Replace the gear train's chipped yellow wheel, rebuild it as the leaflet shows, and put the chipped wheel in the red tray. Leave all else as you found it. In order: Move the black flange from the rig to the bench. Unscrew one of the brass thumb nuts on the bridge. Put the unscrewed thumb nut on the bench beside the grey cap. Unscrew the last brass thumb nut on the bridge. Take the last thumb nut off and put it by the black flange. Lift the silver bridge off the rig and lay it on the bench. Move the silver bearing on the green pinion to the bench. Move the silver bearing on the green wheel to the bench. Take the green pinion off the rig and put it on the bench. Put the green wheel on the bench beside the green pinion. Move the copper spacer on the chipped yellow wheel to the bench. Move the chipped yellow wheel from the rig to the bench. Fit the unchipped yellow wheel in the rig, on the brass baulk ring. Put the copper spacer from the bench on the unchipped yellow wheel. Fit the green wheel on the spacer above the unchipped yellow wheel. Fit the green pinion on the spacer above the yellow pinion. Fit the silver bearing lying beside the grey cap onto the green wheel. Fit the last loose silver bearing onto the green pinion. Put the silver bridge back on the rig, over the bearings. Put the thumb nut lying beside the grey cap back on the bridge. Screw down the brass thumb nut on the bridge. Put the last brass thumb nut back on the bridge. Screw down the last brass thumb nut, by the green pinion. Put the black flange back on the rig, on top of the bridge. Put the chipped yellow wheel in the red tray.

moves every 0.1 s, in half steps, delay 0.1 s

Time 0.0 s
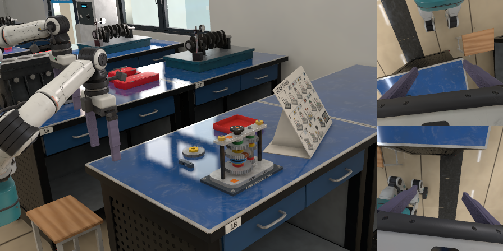C520 R435623541500600500559500419128e400582480 L392608615500600500441500581128e323557637

hold
R500496500 L500496500
R500486500e500486500 L500486500e500486500
R500474500e500472500 L500474500e500470500
R500462500e500462500 L500462500e500462500
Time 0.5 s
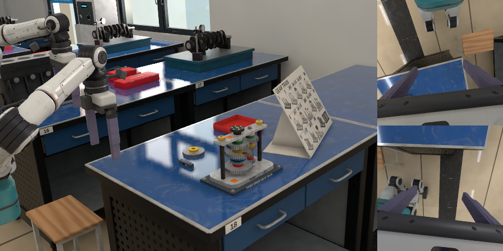C520 R435619541500600500559500419128e400579480 L392604615500600500441500581128e323554637

R500452500e500456502 L500452500e502462498
R500450500e499454504 L500450500e502460498
R500456500e500458502 L500456500e500460500
R500462500e500460500 L500462500e500460500
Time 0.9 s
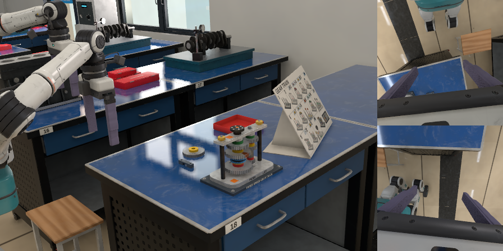C520 R435609541500600500559500419128e400569481 L392594615500600500441500581128e323545637

R500462500e500460500 L500462500e500460500
R500460500e500460500 L500460500e500460500
R500460500e500460500 L500460500e500460500
R500462500e500462500 L500462500e500460500
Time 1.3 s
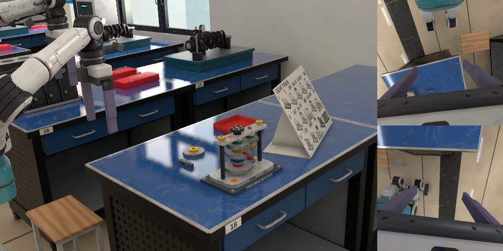C520 R435601541500600500559500419128e400562481 L392586615500600500441500581128e323538637

R500460500e500460500 L500462500e500460500
R500460500e500460500 L500460500e500460500
R500462500e500460500 L500460500e500460500
R500462500e500462498 L500462500e500460500
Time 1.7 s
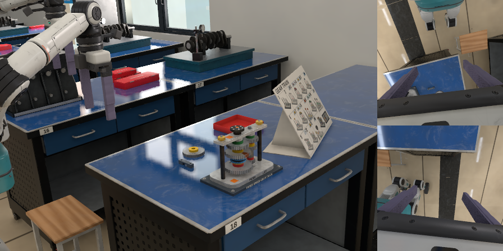C520 R435592541500600500559500419128e400553481 L392577615500600500441500581128e323529637

R500466500e500464498 L500468500e500460502
R500478500e503472496 L500478500e497464504
L500490500
hold
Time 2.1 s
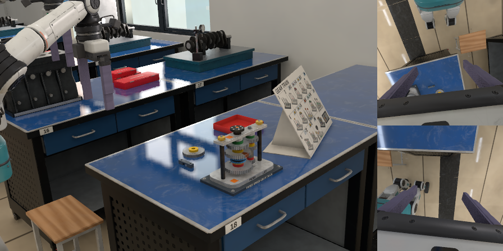C520 R435586541500600500559500419128e400545480 L392571615500600500441500581128e323520637

hold
hold
hold
hold
B500500495
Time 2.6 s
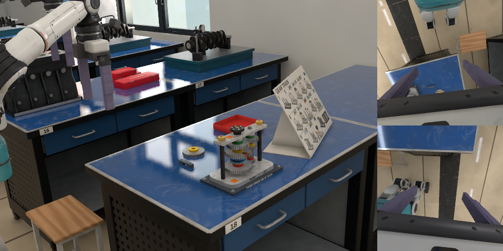C520 R435586541500600500559500419128e400546480 L392571615500600500441500581128e323520637

B500500486
B500500476
R500500498 L500500498 B500500467
B500500458
